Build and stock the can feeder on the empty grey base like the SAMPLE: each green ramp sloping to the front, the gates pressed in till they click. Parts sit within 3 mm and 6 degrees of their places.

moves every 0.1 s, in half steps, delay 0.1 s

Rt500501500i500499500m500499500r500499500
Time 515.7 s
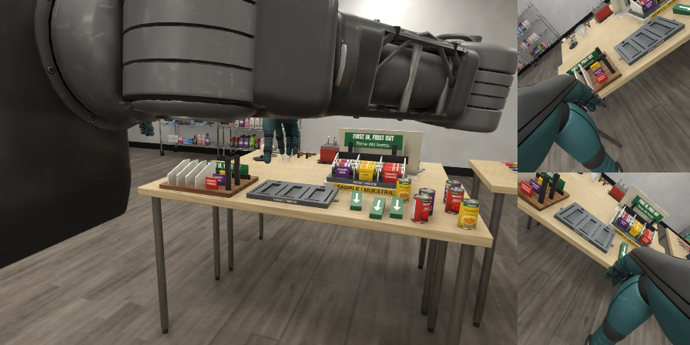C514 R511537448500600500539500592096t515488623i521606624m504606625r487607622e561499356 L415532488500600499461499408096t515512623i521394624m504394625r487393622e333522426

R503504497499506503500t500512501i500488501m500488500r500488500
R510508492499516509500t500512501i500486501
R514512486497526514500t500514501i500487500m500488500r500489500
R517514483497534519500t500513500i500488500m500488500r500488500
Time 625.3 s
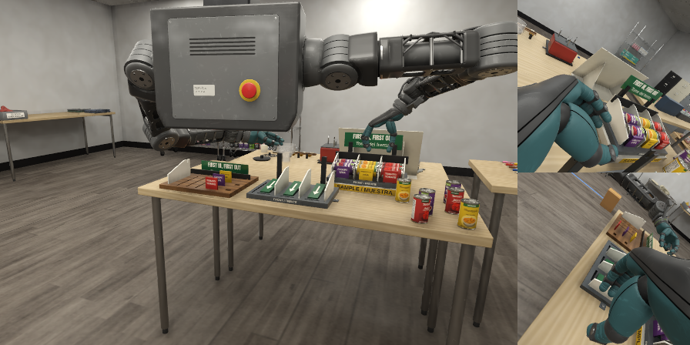C514 R602548536501600499406501535048t515515624i521579626m504579625r487579622e627479445 L523559623587532462459500409032t515477624i524430625m507429625r490460566e415539549

L502526499
hold
L500500500500500500500
hold
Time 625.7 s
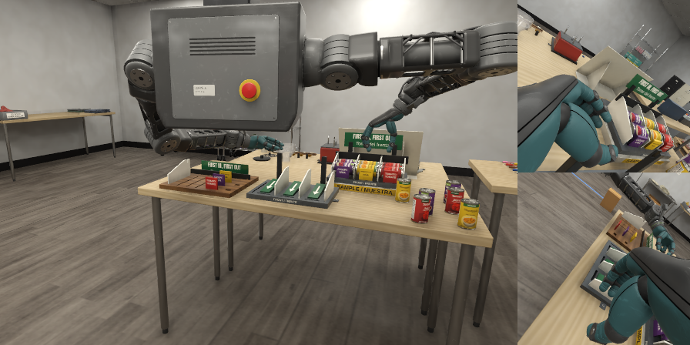C514 R602548536501600499406501535048t515515624i521579626m504579625r487579622e627479445 L523563623587531462460500408032t515477624i524430625m507429625r490460566e416540548

L500500500
L500508500
L498524501
L500540500
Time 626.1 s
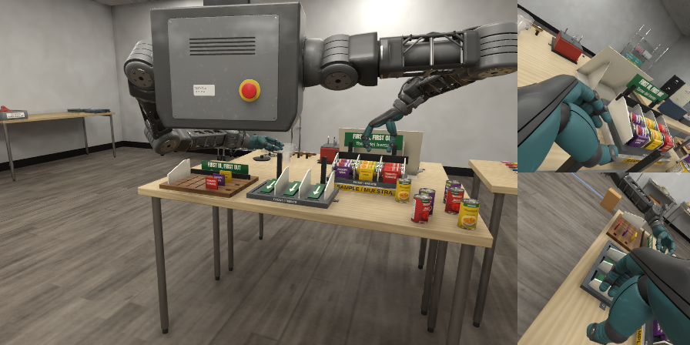C514 R602548536501600499406501535048t515515624i521579626m504579625r487579622e627479445 L523564623587531462460500408032t515477624i524430625m507429625r490460566e417541547

L502544499
L502544499
L500542500
L500534500
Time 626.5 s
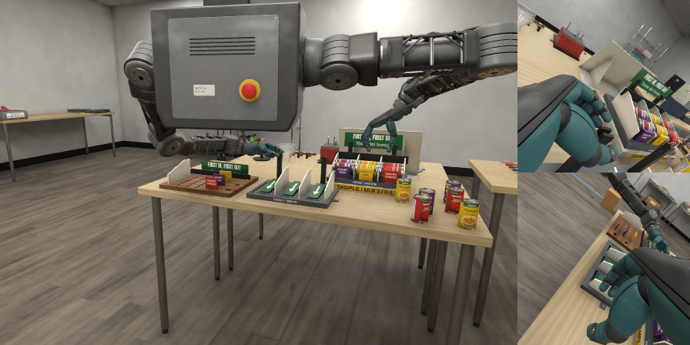C514 R602548536501600499406501535048t515515624i521579626m504579625r487579622e627479445 L523571623587531462460500408032t515477624i524430625m507429625r490460566e420543546

hold
hold
hold
Lt500495500i500504500m500505500
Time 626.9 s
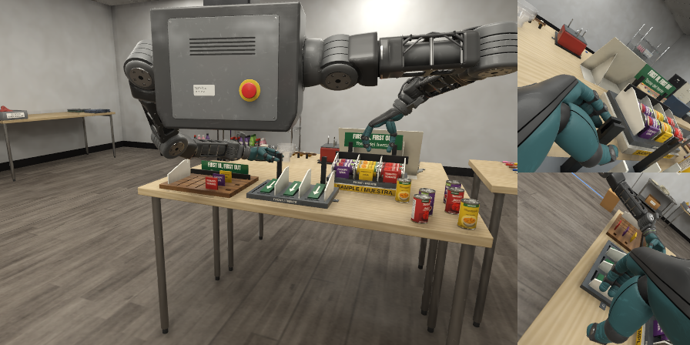C514 R602548536501600499406501535048t515515624i521579626m504579625r487579622e627479445 L523575623587531462460500408032t515477624i524430625m507429625r490460566e423543545

hold
Lt500495500i500504500m500505500
Lt501500500i500499500m500501500
Lt501490497i499504499m499505498r500500499
Lt500498500i500502500m500502500r500500501
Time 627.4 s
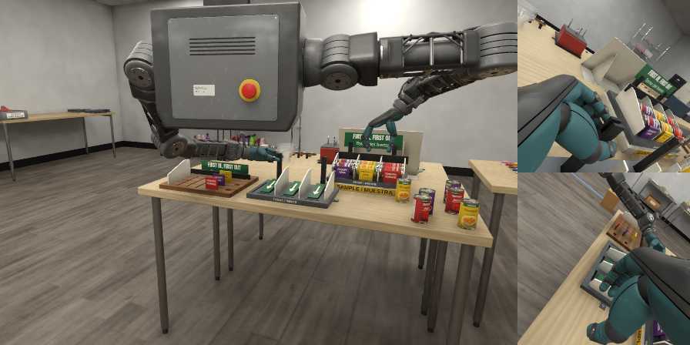C514 R602548536501600499406501535048t515515624i521579626m504579625r487579622e627479445 L523575623587531462460500408023t515472624i524434625m507434625r490460566e423543545

Lt501490497i499505499m500505498r500500499
Lt502482493i499509497m500510496r500500497
Lt502479492i498510497m499511495
Lt501484495i499508498m499510497r500500497
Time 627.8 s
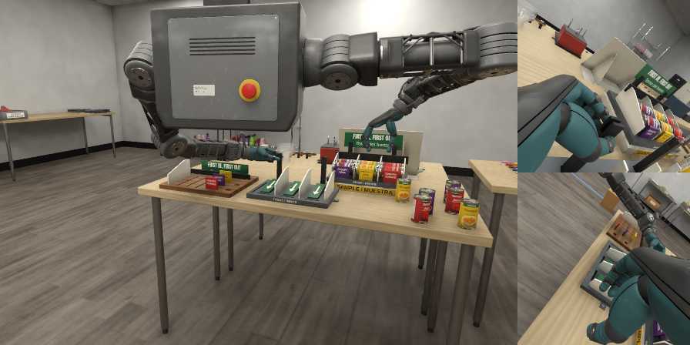C514 R602548536501600499406501535048t515515624i521579626m504579625r487579622e627479445 L523575623587531462460500408012t516465622i523438624m507438624r490460564e423543545

Lt501486496i499507498m499509497r500500497
Lt501490497i500505499m500507498
Lt501494498i500503499m500503498r500500499
Lt500499500i499500500m500500499r500500502
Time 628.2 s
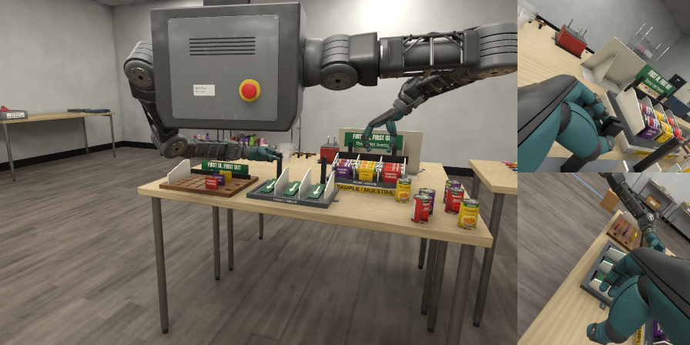C514 R602548536501600499406501535048t515515624i521579626m504579625r487579622e627479445 L523575623587531462460500408011t515465623i523438624m506438625r490460560e423543545

Lt500502500i499498500m500498500
Lt500503500i500496500m500496500
Lm500497500
Lt500503500i500499500
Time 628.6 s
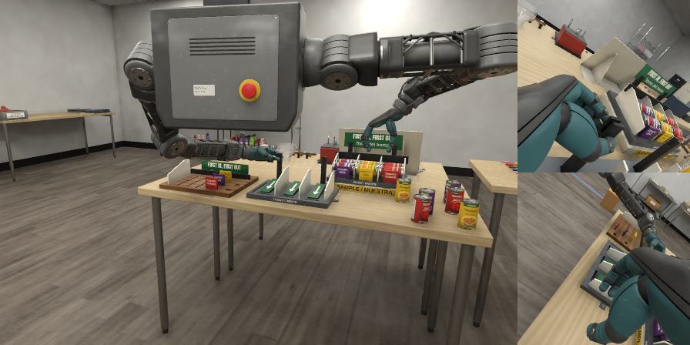C514 R602548536501600499406501535048t515515624i521579626m504579625r487579622e627479445 L523575623587531462460500408016t515467623i523436625m506436624r490460562e423543545

Lt500504500i500499500m500498500r500500502
Lt500505501i500499501m500498501r500500503
Lt500504501i501498501
Lt500503501
